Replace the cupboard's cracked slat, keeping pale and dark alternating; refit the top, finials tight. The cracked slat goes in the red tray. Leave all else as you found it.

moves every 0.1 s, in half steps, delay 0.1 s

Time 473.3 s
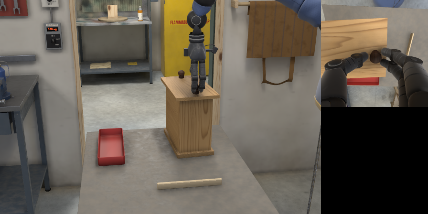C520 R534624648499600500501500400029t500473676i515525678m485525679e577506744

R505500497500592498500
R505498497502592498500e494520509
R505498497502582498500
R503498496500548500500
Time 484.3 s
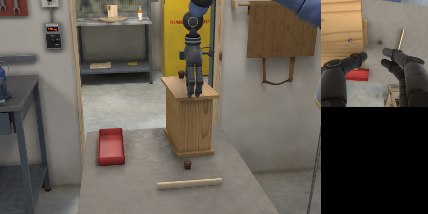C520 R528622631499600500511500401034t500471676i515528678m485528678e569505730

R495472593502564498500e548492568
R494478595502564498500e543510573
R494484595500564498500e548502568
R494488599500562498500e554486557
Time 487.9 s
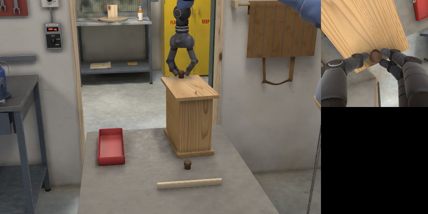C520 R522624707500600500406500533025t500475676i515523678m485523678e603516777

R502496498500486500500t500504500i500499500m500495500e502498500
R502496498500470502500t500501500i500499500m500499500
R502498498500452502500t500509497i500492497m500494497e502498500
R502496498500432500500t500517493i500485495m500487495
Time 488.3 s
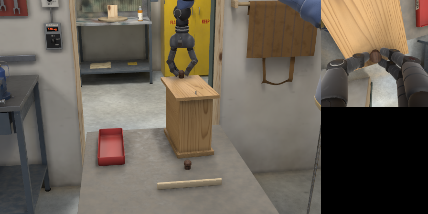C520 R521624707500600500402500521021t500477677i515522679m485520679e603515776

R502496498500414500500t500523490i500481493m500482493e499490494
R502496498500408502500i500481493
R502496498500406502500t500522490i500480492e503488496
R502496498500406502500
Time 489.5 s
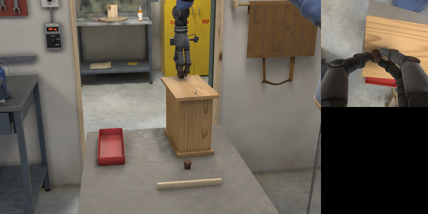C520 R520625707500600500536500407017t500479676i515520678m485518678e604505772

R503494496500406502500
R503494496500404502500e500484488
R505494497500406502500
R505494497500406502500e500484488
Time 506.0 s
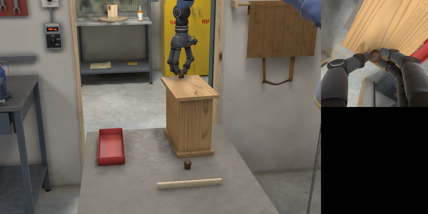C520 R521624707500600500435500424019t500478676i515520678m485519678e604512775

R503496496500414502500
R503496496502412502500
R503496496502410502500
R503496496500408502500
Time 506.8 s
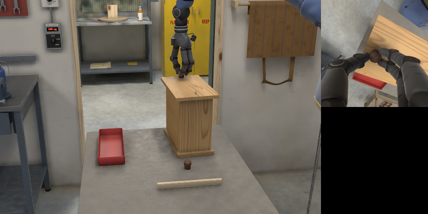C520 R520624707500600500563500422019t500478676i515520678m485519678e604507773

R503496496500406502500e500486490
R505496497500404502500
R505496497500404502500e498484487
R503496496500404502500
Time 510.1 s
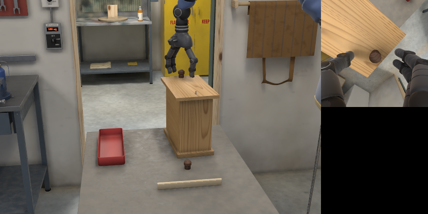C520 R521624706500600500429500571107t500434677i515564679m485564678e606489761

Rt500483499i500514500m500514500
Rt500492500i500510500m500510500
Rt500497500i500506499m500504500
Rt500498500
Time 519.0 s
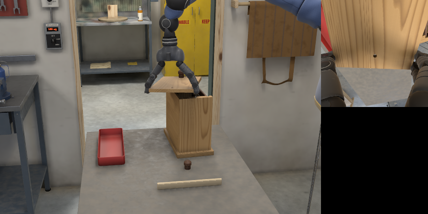C520 R507628645503599490598495479152t500400671i515600672m485600672e571512739

R430500526501536496500e481520484
R433502530502534498500e483520485
R434504536502534498500e482524486
R438504539502534498500e484522487
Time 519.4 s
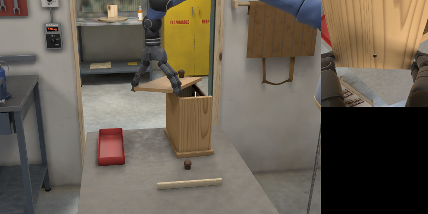C520 R491629651504599490588492454152t500400671i515600672m485600672e567516735

R441504544502534498500e484520487
R444506549504534499500
R448508551506532499500
R451508554506532499500
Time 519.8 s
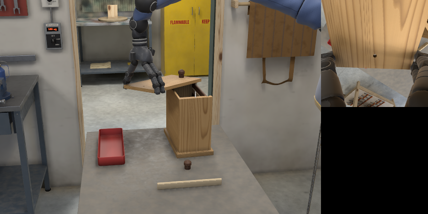C520 R477631661503599491572491431152t500400671i515600672m485600672e564520733

R455506557508534500500
R458508561508534500500
R462506562508532501500
R467502565508532501500
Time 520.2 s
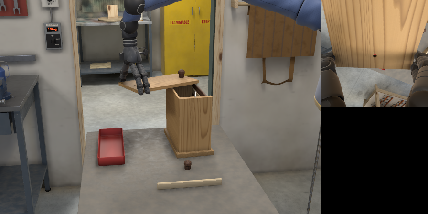C520 R467633674503600495551494414152t500400671i515600672m485600672e561524731

R473500568508532501500e490512490
R477500571506532499500
R481498568506530499500
R487500557504522499500e494508491
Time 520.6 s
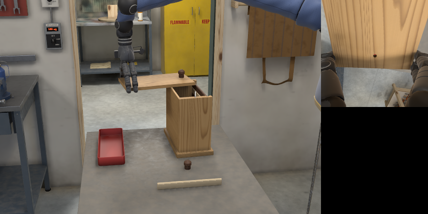C520 R460634690502600499526498404152t500400671i515600672m485600672e560527731

R495498540502514500500e494492487
R498496520502506500500e493496484
R503496505502498498500e489506482
R503498496e489510484
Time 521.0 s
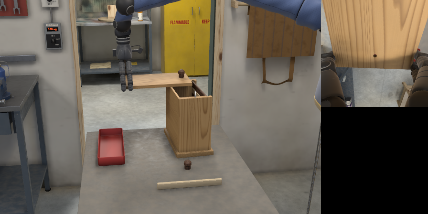C520 R458635697502600500514499401152t500400671i515600672m485600672e561526731

R503498496e492508488
Rt500521509e492508488
hold
R502496498500498500500t500516507i500485506m500485506
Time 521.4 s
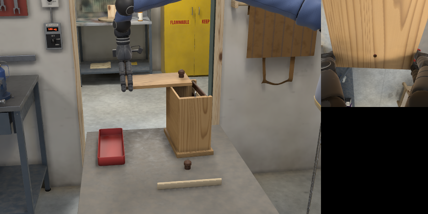C520 R458635697503600500515499401152t500400671i515600672m485600672e560526730

Rt500505502i500495502m500495502
Rt500500499i500501499m500501499
Rt500498499i500502499m500502499
R505496497t500497498i500503498m500503498
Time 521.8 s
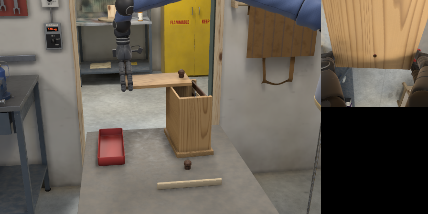C520 R458635697503600500515499401152t500398670i515601671m485601671e560526730

Rt500496497i500504497m500505497
R503498496t500495496i500505496m500505496
Rt500495497i500504497m500504497
R503494496i500503498
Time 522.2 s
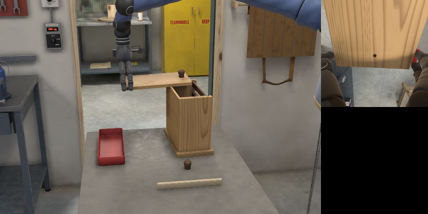C520 R458635697503600500515499401152t500393666i515606668m485606668e560526730

R503478496t500498499i500502499
R502462498
R503456496
R503460496
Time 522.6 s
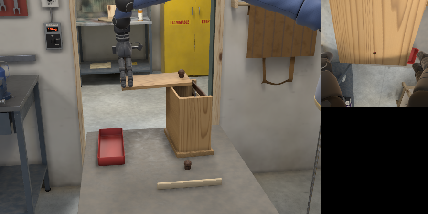C520 R458631697503600500515499401152t500391665i515608666m485608667e561524730

R503476496
hold
R502498498
hold
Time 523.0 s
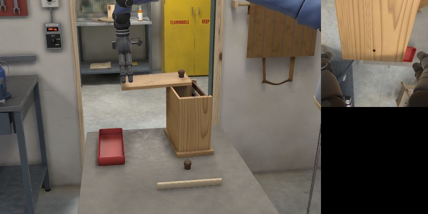C520 R458626697503600500515499401152t500391665i515608666m485608667e561522729

R507494497t500504503i500496503m500497503e496500491
R522486492500492500500t500512508i500488508m500489508
R541476485500484500500t500512508i500489508m500488508
R561470481500476500500t500511507i500489507m500487508
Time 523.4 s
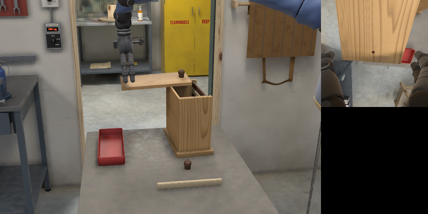C520 R461625696503600500520499402152t500398670i515601671m485602671e563520730

R571464479498470500500t500510505i500489506m500488505
R572462475498466500500t500509503i500489504m500489503
R570464476498464500500t500507501i500490502m500490501e532468526
R567468478498464498500t500504500i500488500m500487500e530468522
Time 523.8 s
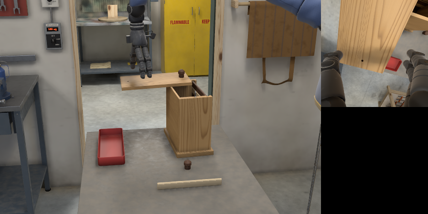C520 R476618692502600500542500409152t500411676i515588678m485586678e571512740

R568468476498464498500t500503500i500488500m500488500e530472522
R567470478498464500500t500508500i500489500m500488500e530478524
R567474478498464500500t500511500i500488500m500488500e530480524
R567476478498466500500t500510500i500488500m500487500
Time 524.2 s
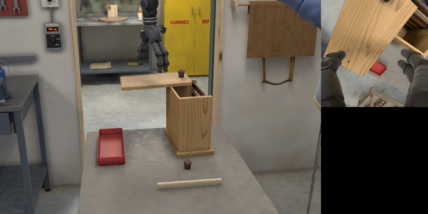C520 R490612688502600501565499424131t500418677i515573678m485571678e580505746

R565478478498466500500t500509500i500488500m500487500
R565484478498464498500t500508500i500488500m500487500
R567486478500464498500t500509500i500488500m500488500
R567492478500466500500t500509500i500488500m500488500e525488519
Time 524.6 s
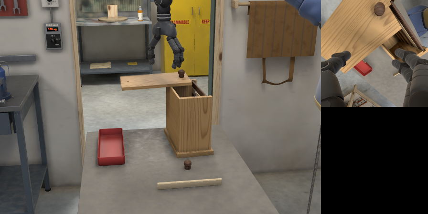C520 R504608684502600501583499445104t500430677i515558678m485555678e587500752

R567496478498466500500t500510500i500488500m500488500e527490521
R569502478498464500500t500511500i500488500m500488500e522496522
R570508476498464500500t500511500i500488500m500488500e518502522
R570516476498464500500t500510500i500488500m500488500e518504522
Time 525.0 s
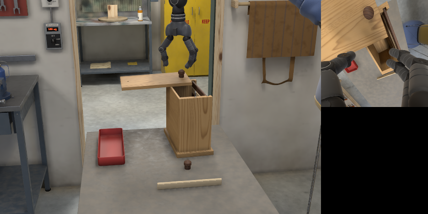C520 R519609680501600501595500470076t500443677i515543678m485541678e593497756

R567522478498466500500t500511500i500488500m500488500
R565532478498466500500t500512500i500488500m500488500
R563540479498466500500t500512500i500488500m500490500
R556552482500466500500t500512500i500495500m500495500
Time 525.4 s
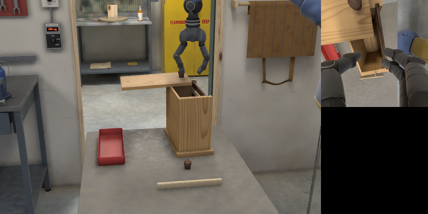C520 R534615676500600500600500496048t500457677i515529678m485526678e597498760

R546556484500470500500t500512500i500495500m500497500e492524511
R529550489498476500500t500513500i500497500e492524511
R516538493498484502500t500502499m500498499e492522509
R507518497500492500500t500508497i500491498m500492498e497514507
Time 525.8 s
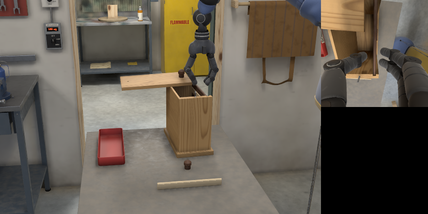C520 R541626674500600500599500516030t500470677i515523678m485522678e595502762

R502502498500498500500t500503500i500499500m500500501
R503496496t500510498i500495498m500496499
Rt500500501i500503501m500503501
Rt500500501
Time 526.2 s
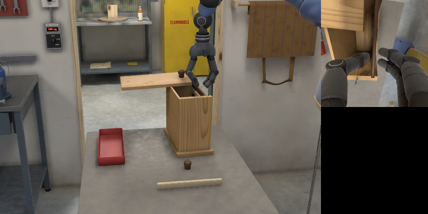C520 R542629674500600500598500519017t500478675i515518677m485518677e594504762

hold
R502504498
R502516500m500501500
R500526500
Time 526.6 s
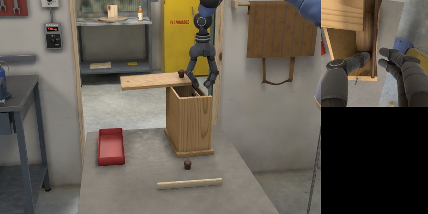C520 R542630674500600500598500519022t500477676i515521678m485521678e594504762

R500532498
R502530498
R502522498
R504514499
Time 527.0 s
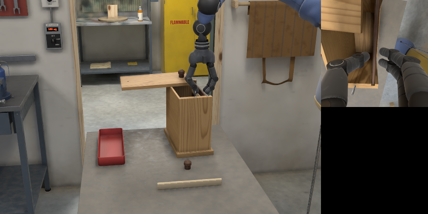C520 R541637674500600500598500519022t500477676i515521678m485521678e592508763

hold
R503498496
hold
hold
Rt500505500i500495500m500495500
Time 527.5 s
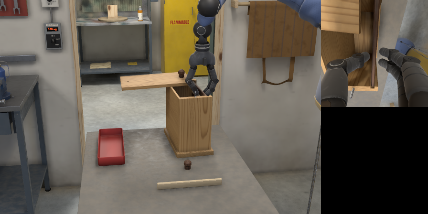C520 R542638674500600500598500519022t500477676i515521678m485521678e591510763

hold
Rt500505500i500494500m500495500
Rt500505500i500494500m500495500
Rt500505500i500494500m500495500
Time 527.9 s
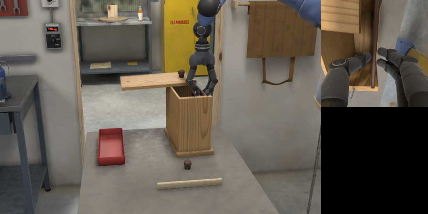C520 R542638674500600500598500519011t500482676i515516678m485516678e591510763

Rt500505500i500494500m500495500
Rt500501500i500498499m500499500
Rt500506497i500495497m500496498
Rt500512494i500491495m500492496
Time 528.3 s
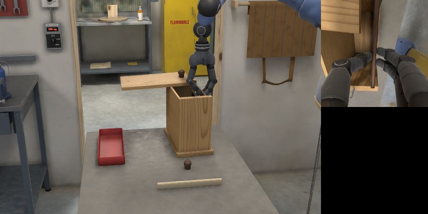C520 R542638674500600500598500519007t500484677i515513679m485514679e591510763

Rt500515493i500488495m500489495
R502486498e506492501
R503466496
R503446496
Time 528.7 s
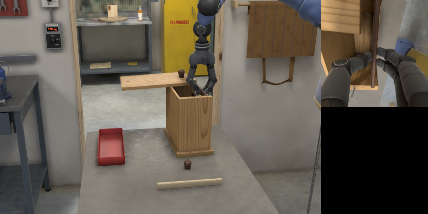C520 R542636674500600500598500519004t500485676i515512678m485513678e591509763

R503436496
R497440483
R492454454e488472467
R483464426500498500500e468470443
